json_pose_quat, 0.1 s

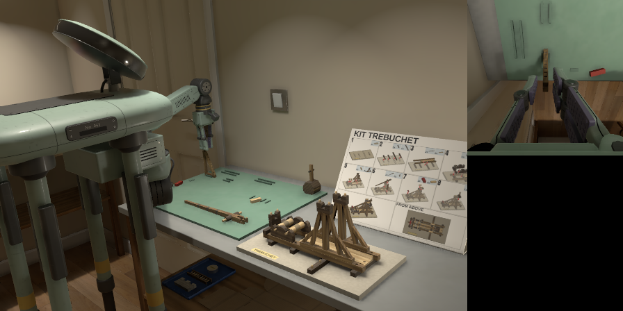R 739 343 969, 0 0 -100, -100 0 0, 24. Base. Camera -460 -1110 1454, 65 71 -28, 71 -69 -8
{"arm": {"position": [0.739, 0.343, 0.969], "rotation": [0.002, -0.708, 0.706, -0.001], "gripper": 0.024}, "base": [0.000, 0.000, 0.000]}

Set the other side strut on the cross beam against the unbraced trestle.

{"arm": {"position": [0.738, 0.343, 0.953], "rotation": [0.000, -0.711, 0.703, 0.003]}}
